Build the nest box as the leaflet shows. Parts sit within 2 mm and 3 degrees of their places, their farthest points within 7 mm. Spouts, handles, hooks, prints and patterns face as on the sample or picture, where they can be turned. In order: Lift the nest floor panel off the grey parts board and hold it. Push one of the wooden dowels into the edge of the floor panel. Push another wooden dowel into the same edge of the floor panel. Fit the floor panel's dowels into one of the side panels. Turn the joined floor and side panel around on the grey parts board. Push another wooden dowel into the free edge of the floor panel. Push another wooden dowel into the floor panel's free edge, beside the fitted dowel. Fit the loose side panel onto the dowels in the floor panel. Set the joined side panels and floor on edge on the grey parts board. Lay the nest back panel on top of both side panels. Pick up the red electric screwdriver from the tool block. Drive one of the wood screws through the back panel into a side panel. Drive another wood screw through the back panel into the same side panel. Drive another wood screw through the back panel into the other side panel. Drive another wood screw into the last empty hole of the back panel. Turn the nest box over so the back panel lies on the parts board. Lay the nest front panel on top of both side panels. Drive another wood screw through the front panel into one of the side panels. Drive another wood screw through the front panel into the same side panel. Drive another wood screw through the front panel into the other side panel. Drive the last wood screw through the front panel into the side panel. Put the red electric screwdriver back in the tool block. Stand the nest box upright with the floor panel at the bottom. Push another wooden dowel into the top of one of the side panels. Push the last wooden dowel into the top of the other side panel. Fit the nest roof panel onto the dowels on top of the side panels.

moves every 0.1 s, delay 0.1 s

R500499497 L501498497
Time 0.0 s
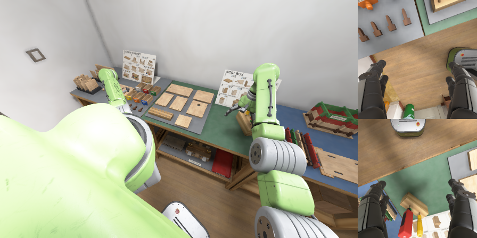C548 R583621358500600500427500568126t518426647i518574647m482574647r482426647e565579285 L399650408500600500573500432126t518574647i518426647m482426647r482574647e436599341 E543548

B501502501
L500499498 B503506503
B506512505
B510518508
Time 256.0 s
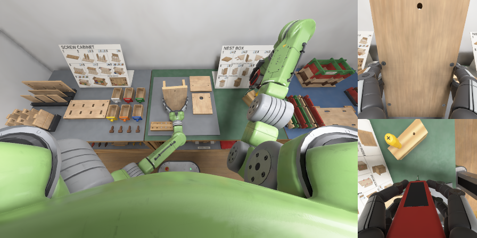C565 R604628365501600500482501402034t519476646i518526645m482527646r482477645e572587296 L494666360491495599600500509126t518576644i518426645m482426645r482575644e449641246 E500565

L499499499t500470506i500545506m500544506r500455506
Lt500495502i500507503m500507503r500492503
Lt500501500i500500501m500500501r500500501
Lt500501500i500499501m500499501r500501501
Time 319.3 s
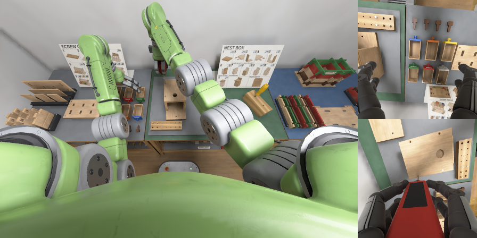C565 R476628390501600502486502401033t519475646i518525645m482527646r482477645e512574321 L422636357501600500400501493126t518589637i518411637m482411637r482589636e440602288 E500565

R502513497
R502512497
R502508498
R502503497
R502497496
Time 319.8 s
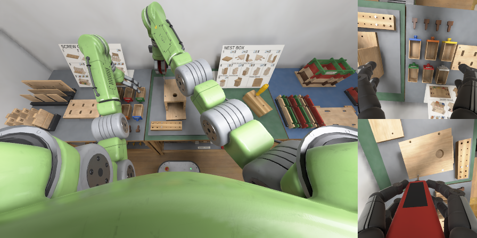C565 R476628390501600502485502401034t520475646i518525645m482527646r482477645e512574321 L422636357501600500400501493126t518589637i518411637m482411637r482589636e441602288 E500565

R502490494
R501485487
R501484476
R500488464
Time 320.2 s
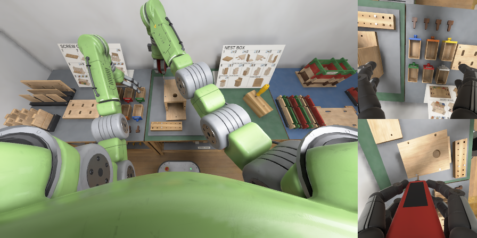C565 R476624385501600501484502401034t520475646i518525645m482527646r482477645e512575317 L422637356501600500400501493126t518589637i518411637m482411637r482589636e441601286 E500565

R498492455499501500500
R496495449
R496498447
R497500448
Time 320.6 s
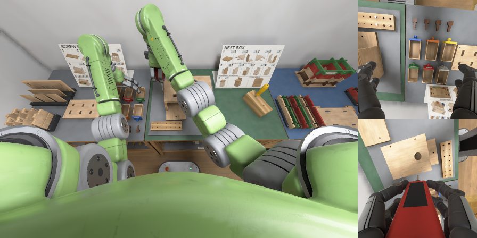C565 R475622367500600502483502402034t520475646i518525645m482527646r482477645e514584306 L422636357501600500400501493126t518589637i518411637m482411637r482589636e441601287 E500565

R497503449498501500500
R497511451
R498520454
R498528460
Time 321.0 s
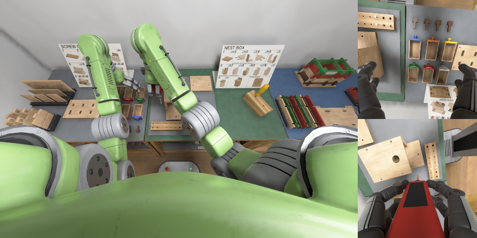C565 R474625346500600501482501402034t520475646i518525645m482527646r482477645e518590290 L422636357501600500400501493126t518589637i518411637m482411637r482589636e441601287 E500565

R498535465
R497536471
R498534477
R499526485
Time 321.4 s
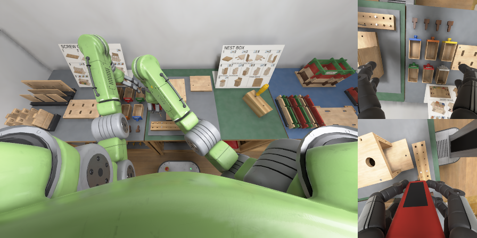C565 R472640332500600500482500402034t520475646i518525645m482527646r482477645e521603279 L422636357501600500400501493126t518589637i518411637m482411637r482589636e441601287 E500565

R499519491
R500511495
R500505498
hold
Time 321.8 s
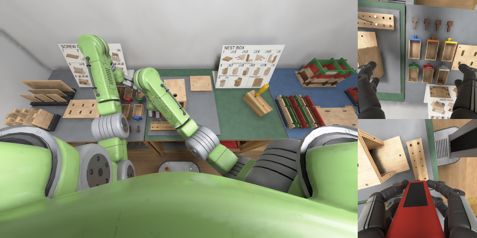C565 R472648329500600500482500402034t520475646i518525645m482527646r482477645e522611276 L422636357501600500400501493126t518589637i518411637m482411637r482589636e441601287 E500565

R501499499500500500500
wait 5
R501499500
Re503476498
R501498500
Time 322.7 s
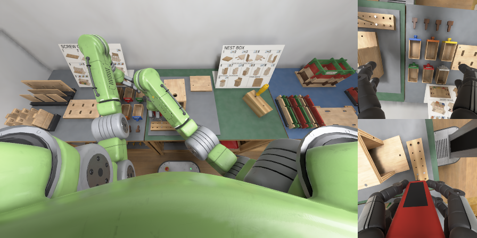C565 R471649329501600500482500402034t520475646i518525645m482527646r482477645e522612277 L422637357501600500400501493126t518589637i518411637m482411637r482589636e441602287 E500565

hold
Re503475497
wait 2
R501501498
R501504498501499500500
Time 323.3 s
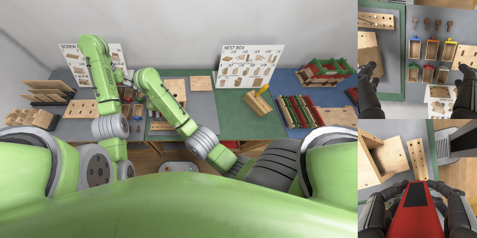C565 R471649329501600500482500402034t520475646i518525645m482527646r482477645e522611277 L422637357501600500400501493126t518589637i518411637m482411637r482589636e441602287 E500565

R501506498
R501507498501498500500e502503499
R501507498e502501498
R501505499e502501498
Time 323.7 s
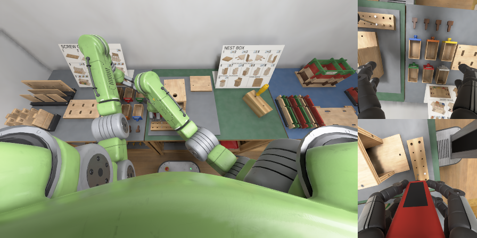C565 R471653329501600501484501401034t520475646i518525645m482527646r482477645e522614276 L422637357501600500400501493126t518589637i518411637m482411637r482589636e441602287 E500565

R501503499e501500499
R502504499e501500499
Re501501499
hold
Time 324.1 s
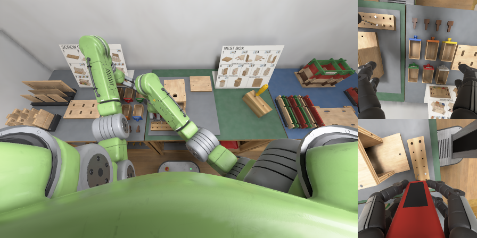C565 R471654329500600502484502401034t520475646i518525645m482527646r482477645e522614276 L422637357501600500400501493126t518589637i518411637m482411637r482589636e440602288 E500565

hold
hold
hold
hold
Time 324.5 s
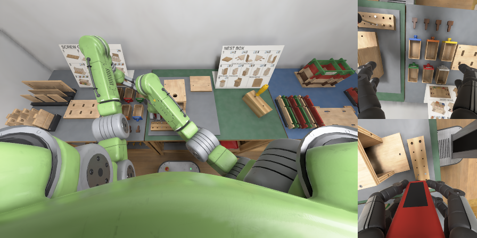C565 R471654329501600501484501401034t520475646i518525645m482527646r482477645e523614275 L422637357501600500400501493126t518589637i518411637m482411637r482589636e441602287 E500565

hold
hold
R501501498
R501499498
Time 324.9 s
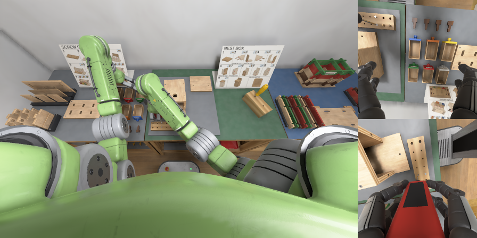C565 R471654329500600501484501401034t520475646i518525645m482527646r482477645e523614276 L422637357501600500400501493126t518589637i518411637m482411637r482589636e441602287 E500565

R501495499
R501489499
R501481500
R502475501
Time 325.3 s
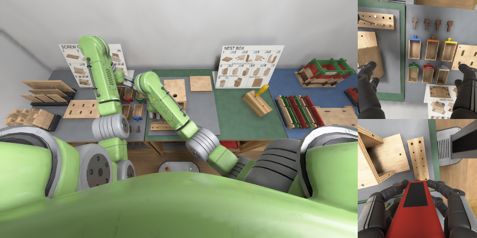C565 R471651329501600501484501401034t520475646i518525645m482527646r482477645e523613275 L422637357501600500400501493126t518589637i518411637m482411637r482589636e441602287 E500565

R503469505
R505464509
R506460515
R507458520
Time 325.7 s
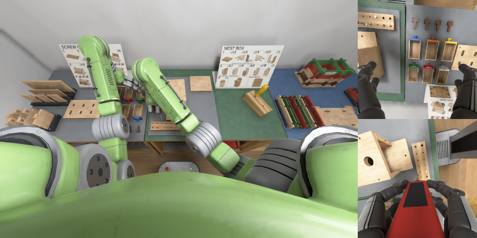C565 R472638333501600501484501401034t520475646i518525645m482527646r482477645e522604278 L422637357501600500400501493126t518589637i518411637m482411637r482589636e441602287 E500565

R509458525
R510460528
R513466531
R518475534
